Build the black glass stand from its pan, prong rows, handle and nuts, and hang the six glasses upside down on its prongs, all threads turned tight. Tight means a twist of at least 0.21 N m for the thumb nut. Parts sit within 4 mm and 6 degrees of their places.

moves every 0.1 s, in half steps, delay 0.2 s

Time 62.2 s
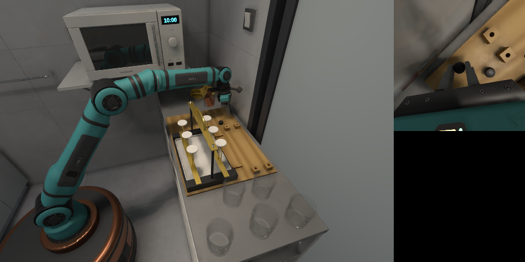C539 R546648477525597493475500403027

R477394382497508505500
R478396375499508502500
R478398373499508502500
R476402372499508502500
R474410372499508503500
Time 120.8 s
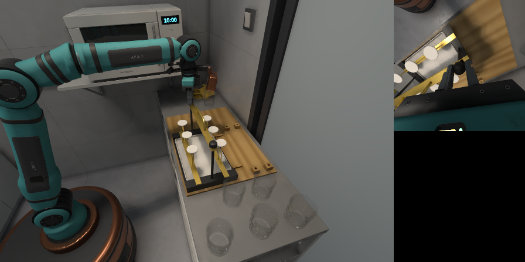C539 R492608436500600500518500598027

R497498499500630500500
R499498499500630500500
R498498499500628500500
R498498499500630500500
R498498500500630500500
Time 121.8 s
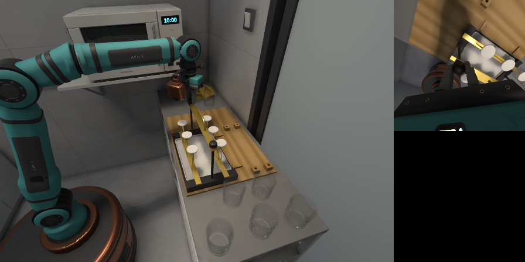C539 R492608436500600500582500443027

R497496500500472500500
R497496500500426500500
R497498500500386500500
R498498501500370500500
R498498501500366500500
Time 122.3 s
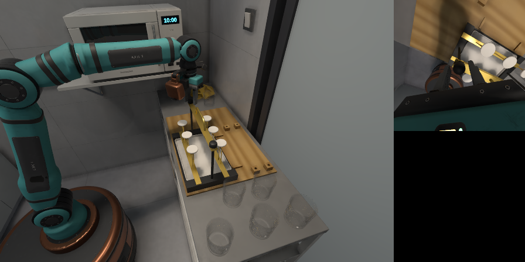C539 R492608436500600500587500451042

R498496500500366498500
R498498498500366498500
R498498499500368500500
R498498499500368500500
R497498500500368500500
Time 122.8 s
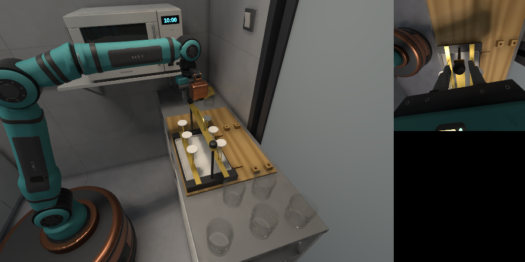C539 R492608436500600500587500550042

R497496500500366500500
R497496499500366500500
R498498498500368500500
R498498498500368500500
R498498500500368500500
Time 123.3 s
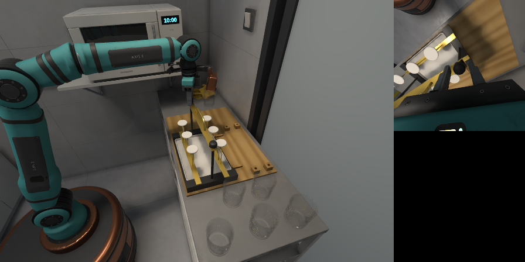C539 R492608436500600499500501600042

R498498499500366500500
R497498500502366501500
R497496500501366501500
R497496499500368500500
R499498498500368500500
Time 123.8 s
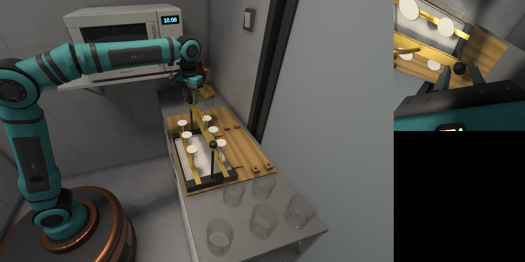C539 R492608436500600499414501550042

R498498500500368500500
R498498500500396500500
R498496499500442500460
R498496499500480500460
R498498499500496500472
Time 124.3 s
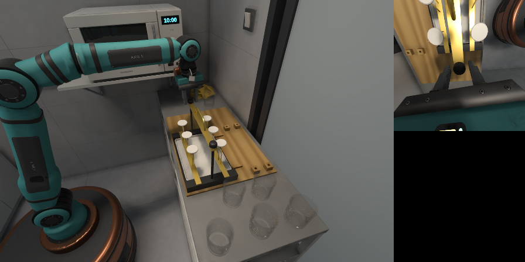C539 R492608436501600500411500454042

hold
hold
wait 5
R501498498500506500500
R501498498500518500500
R501498498500554500500
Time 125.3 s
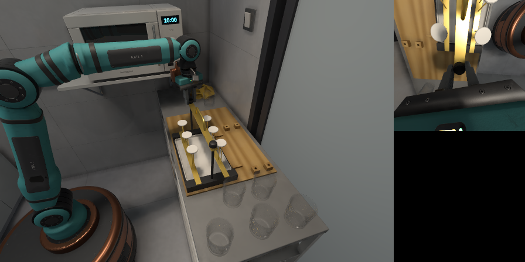C539 R492608436501600500416500446026

R501498498500590500500
R501498498500614500500
R501498498500620500500
R500498498500622500500
R500498498500622500500
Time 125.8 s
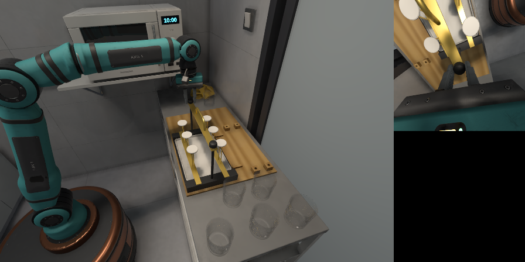C539 R492608436500600500400500499026

R499498498502624499500
R499498498502624499500
R499498498502624499500
R500498497500624500500
R501498498500622500500
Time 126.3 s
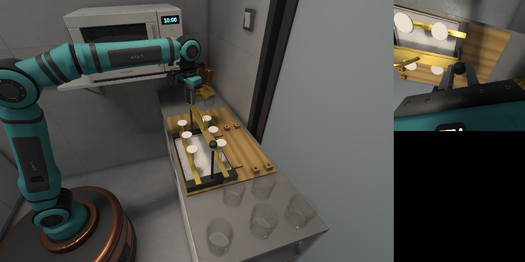C539 R492608436500600500442500581026

R501498498501622498500
R500498498500614498500
R500498498500602498500
R500498498500588498500
R499498498500576500500
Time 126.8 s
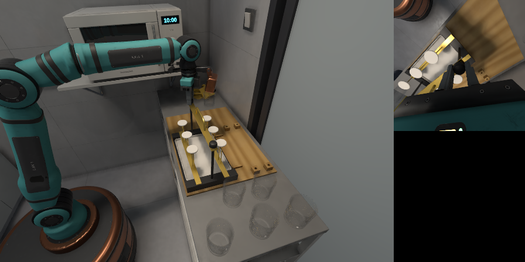C539 R492608436500600500537500593026

R501498497500562500500
R500498497500552500500
R500498497500544500500
R500498497499538499500
R500498497498528499500
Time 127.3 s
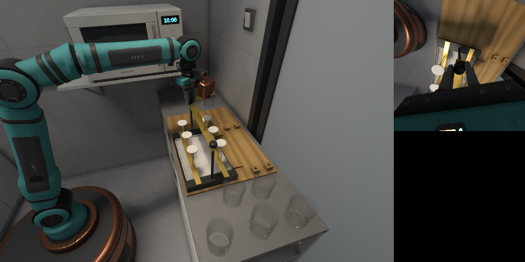C539 R492608436500600500573500568026

R498498499500520500500
R498498499500514500500
R498498499500512500500
R498498499500510500500
R498498499500510500500
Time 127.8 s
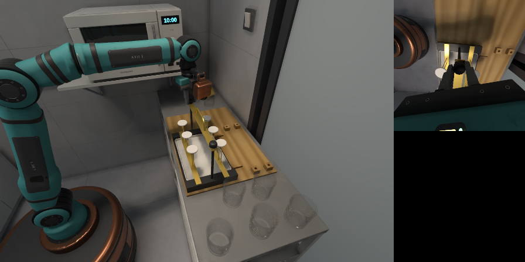C539 R492608435500600500583500555026

hold
R498498499500500500500
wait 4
R498496499500500500500
R498494499500504500500
R498494499501514498500
R498494499501524498500
R498498499500498500500
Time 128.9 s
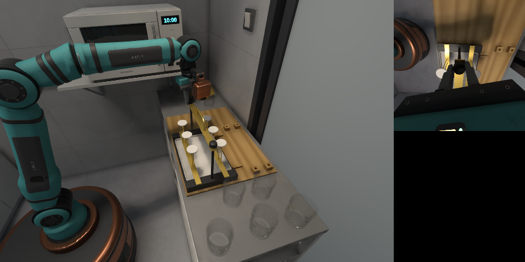C539 R492608435500600500585500552026

hold
hold
hold
hold
R497498501500500500500
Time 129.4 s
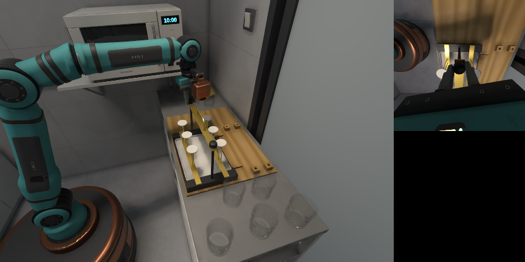C539 R492608435500600500586500551027

R497498501500502500500
R497498501500504500500
R497498501500506500500
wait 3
R498498499500504500518
hold
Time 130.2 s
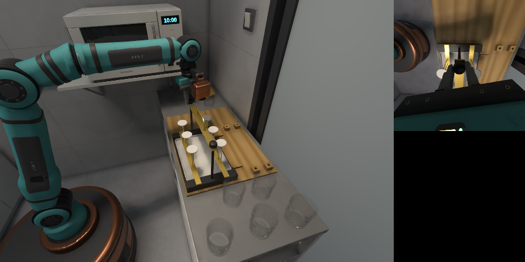C539 R492608435500600500587500550027

R498498499500502500500
hold
R497488501
R497472501
R493456484504494500505
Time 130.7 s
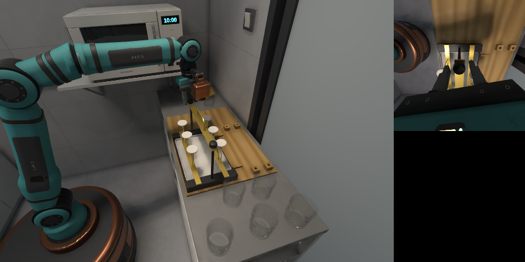C539 R492608435500600500587500549045

R487448458515480502500
R478454421530464501510
R470470388542450497500
R467486367549446490510
R467492358552446481500
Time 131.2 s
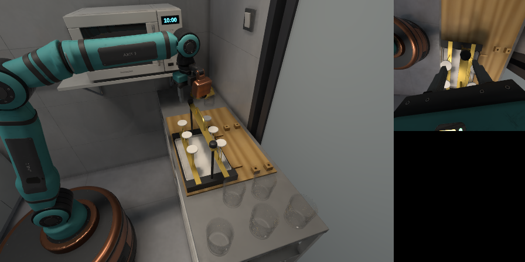C539 R490600427498599511579495561059

R468492356552450470510
R469490358548456458500
R470490357543462448509
R475490357538470440500
R482496357529476432506
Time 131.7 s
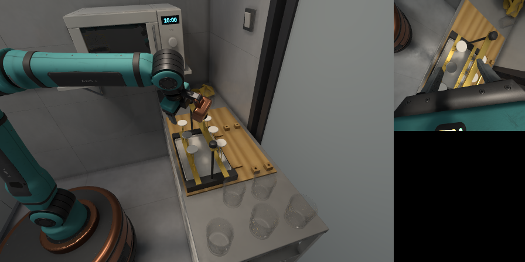C539 R483598391508585552541449576088

R490500358522484425500
R501508361514490418503
R513516363508496415500
R522524365498504414500
R531532367489510414500
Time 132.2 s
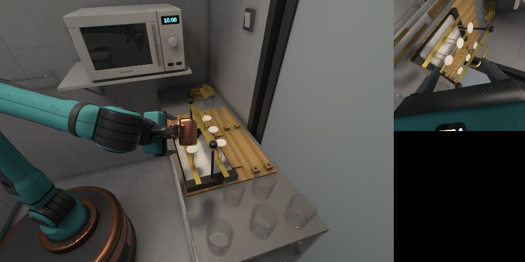C539 R481598362539562568498426568097

R535538367477518418500
R540542366466524422500
R539546364457530429500
R539548364450534437500
R537552370446536449500
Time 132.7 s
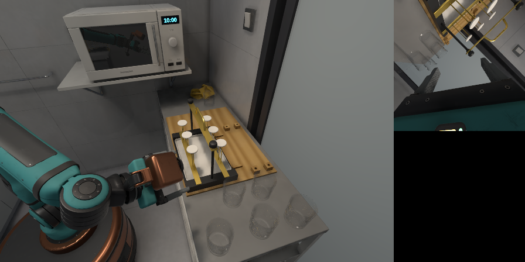C539 R489606331577532556463451579097

R536560378445536462500
R535580406454530475500
R533604447471518485500
R528604480487508495500
R519580498
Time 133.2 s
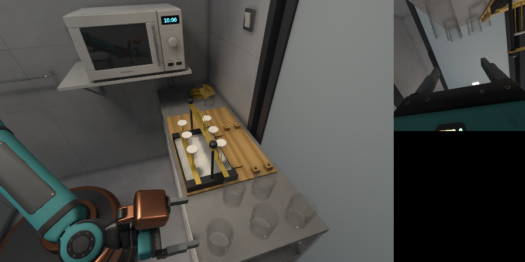C539 R497620304595518524476496597097

R507544504498502500500
hold
hold
hold
hold
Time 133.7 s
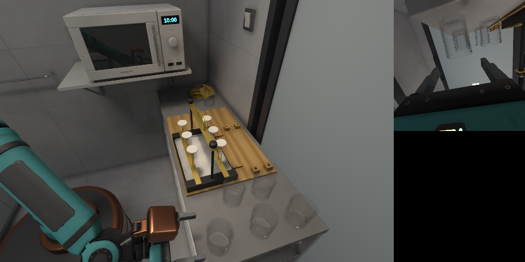C539 R500634303596517521479500598097

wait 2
E499501
E486507
E461518
E429533
E397548
E370560
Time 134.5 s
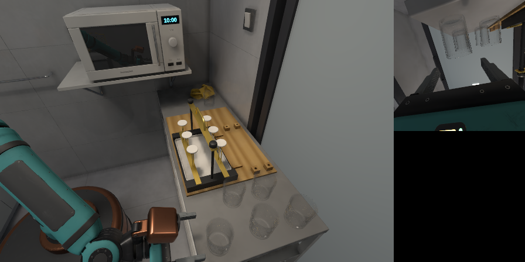C539 R500634303596518521479500598097

R498498500 E351569
E342573
E343573
E354567
E375558
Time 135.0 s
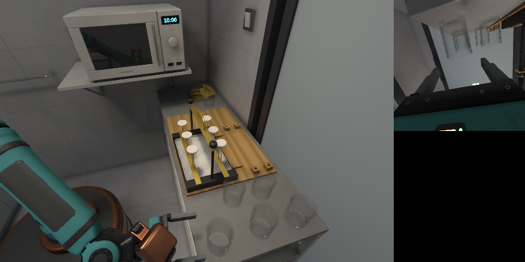C539 R500634303596518521479500598097

E403545
E438529
hold
hold
hold
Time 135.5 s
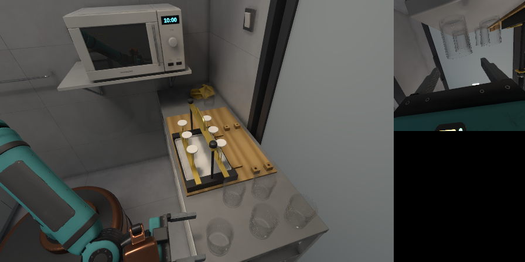C539 R500634303596518521479500598097

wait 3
R503500503
R513506505
R531516509
R547526513
R556532517
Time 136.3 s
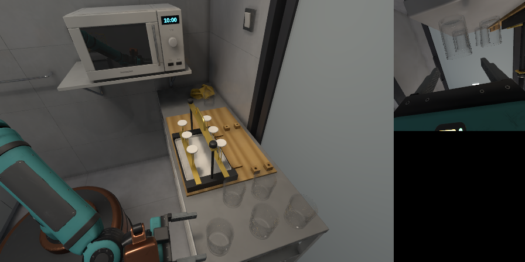C539 R501635304596517521479500598097

R554532516
R544526514500502500500
R532518511
R519508508
R509502504
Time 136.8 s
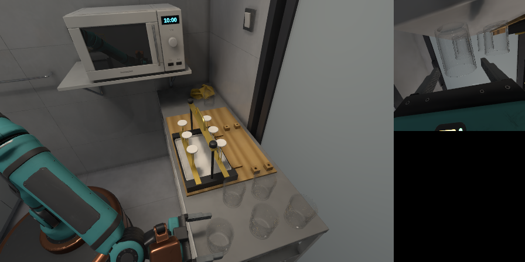C539 R513642307596518521479500598097

R502500501
hold
hold
R497496501500500500460
R499496502500500500460
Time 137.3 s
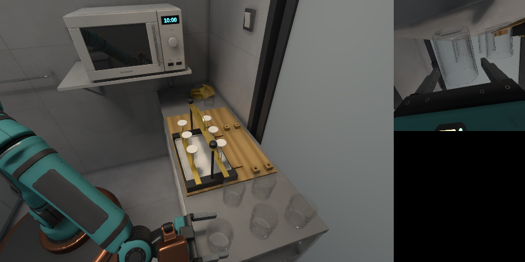C539 R516644307596518520479500598097

R499496502500500500460
R499498502501500498490
R498498499501500498490
R498498499498500499490
hold
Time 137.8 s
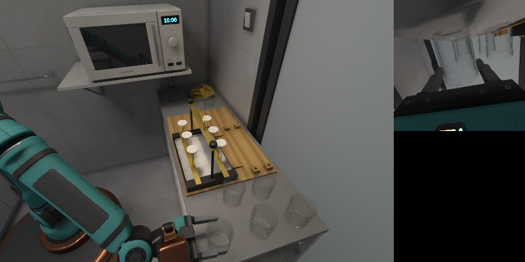C539 R516644308596517520480500598078

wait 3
R494484500
R489464500500500500500
R480428503506500500500
R470400511517500500500
R456392529540500503500
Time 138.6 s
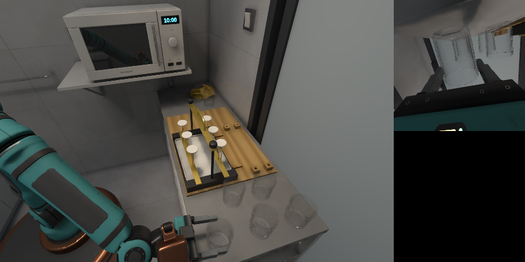C539 R516642307596518520479500598078

R444398551562500506500
R438408565578500511500
R435414572584498513500
R436418572587496517500
R440424571586494518500
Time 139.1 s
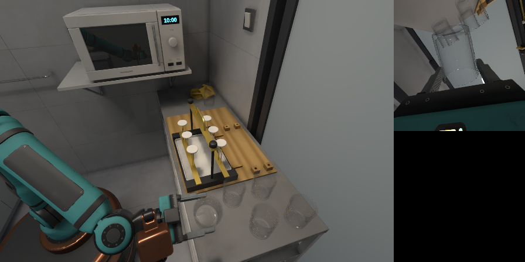C539 R506621315596514526480466592078

R445434569585494521500
R451446568584492523500
R460462563583490526500
R469476558583488526500
R478492554582486528500
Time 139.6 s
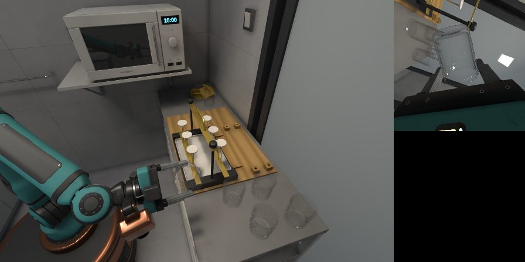C539 R493605331593507536487414549078

R483500552581484530500
R488506550580484532500
R488510550579482534500
R490512551578482536500
R489512548577480538500
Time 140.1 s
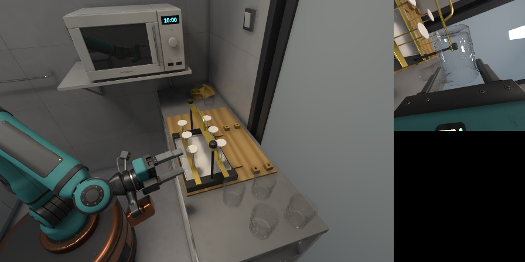C539 R489604343588500548507401486078

R490512549576478540500
R490514549574476541500
R490512549573476541500
R489512546573476542500
R489512549571476544500
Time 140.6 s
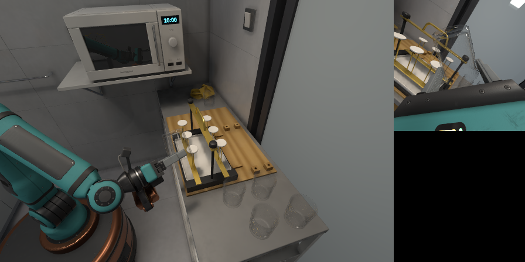C539 R487607354581492559539433437078

R495514550566474542500
R509514552553478536500
R524514552538482526500
R536514551522490514500
R542514546
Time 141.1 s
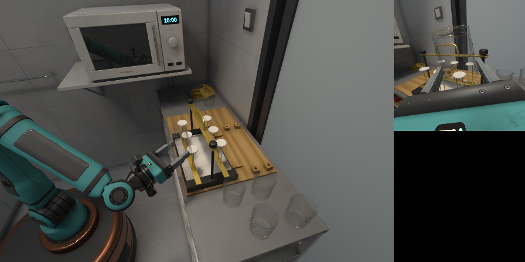C539 R486611365573484567566489425078

R533510534
R520506520
R508500510
hold
hold
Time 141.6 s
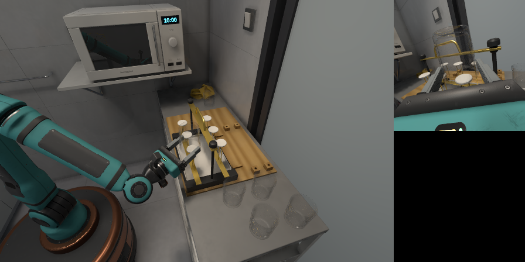C539 R494614375571482568569500428078

hold
hold
R497508501
R498522499
R498552499
R499576497
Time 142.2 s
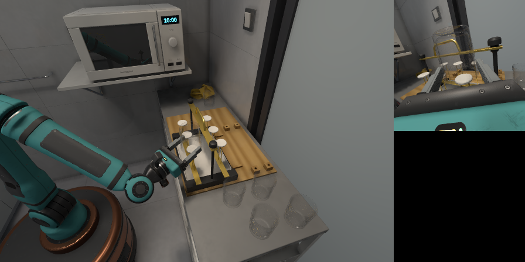C539 R495615375571483568569500428078

R500588500
R502582501
R502566501
R501548503
R499530502
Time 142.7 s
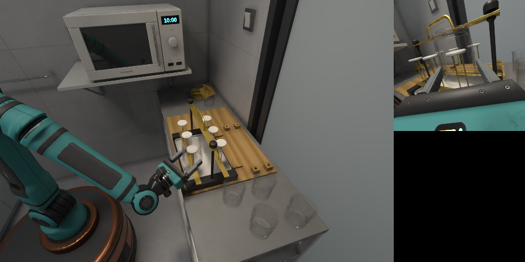C539 R495633375571482568569500428078

R499516502500500500510
R497504501500500500507
hold
R497498501
hold
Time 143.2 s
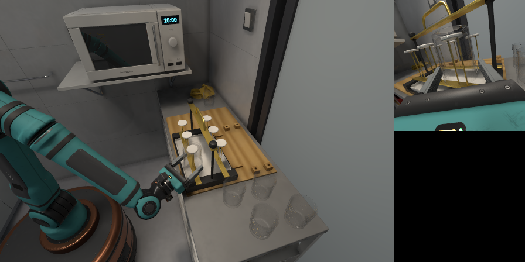C539 R496639375571482568569500428085

hold
R490494493
R479492481
R456484461
R438476445499498502500
R433462446497486512500
R440454460493472524503
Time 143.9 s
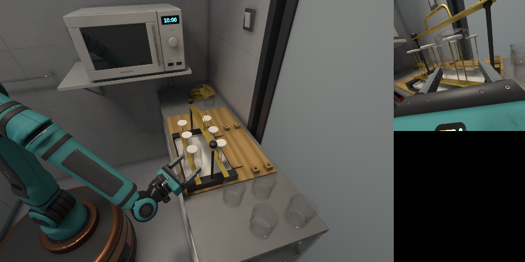C539 R491637370571482568569500428085

R453448477485460539500
R460446487476456550500
R464446490466460560500
R466446491457466565500
R475450492445478565500
